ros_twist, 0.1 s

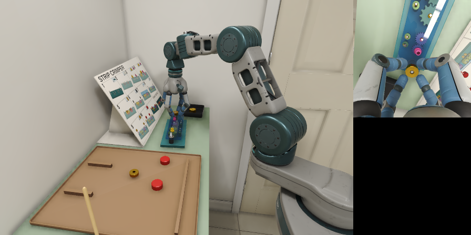R 548 -365 864, 0 0 -100, 93 -36 0, 33, tips 0 -26 157, 26 0 157, 0 26 157, -26 0 157. Base. Camera 377 440 1232, 18 -88 -44, -98 -20 0

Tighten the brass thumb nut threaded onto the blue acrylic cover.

twist: {linear: {x: 0.000, y: 0.000, z: 0.000}, angular: {x: 0.00, y: -0.01, z: 2.10}}
gripper: {position: 0.033}
thumb: {thumb_x: 0.000, thumb_y: 0.000, thumb_z: 0.000}
index: {index_x: 0.000, index_y: 0.000, index_z: 0.000}
middle: {middle_x: 0.000, middle_y: 0.000, middle_z: 0.000}
ring: {ring_x: 0.000, ring_y: 0.000, ring_z: 0.000}
cmd_vel: {linear: {x: 0.000, y: 0.000}, angular: {z: 0.00}}
